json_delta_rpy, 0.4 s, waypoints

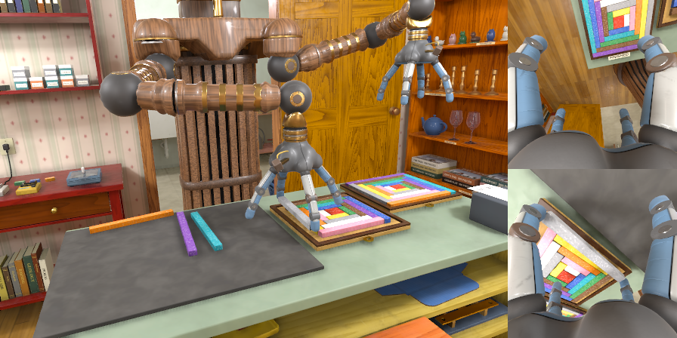R 667 20 61, 0 0 -100, -100 3 0, 195, tips 0 -111 179, 124 0 173, 0 110 178, -123 0 173. L 465 553 298, 0 0 -100, 57 -82 0, 195, tips 0 110 179, 110 0 179, 0 -110 179, -110 0 179. Camera 1461 -349 418, -91 30 -27, 32 95 -4

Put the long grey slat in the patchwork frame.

{"right": {"position": {"x": -5.8, "y": 6.7, "z": -5.1}, "rotation": {"roll": 0.4, "pitch": 0.0, "yaw": 3.4}, "grip": 0.95, "thumb": {"thumb_x": 0.0, "thumb_y": 6.7, "thumb_z": 1.7}, "middle": {"middle_x": 0.0, "middle_y": -8.9, "middle_z": 3.1}}, "left": {"position": {"x": -0.1, "y": -0.1, "z": -0.2}}}
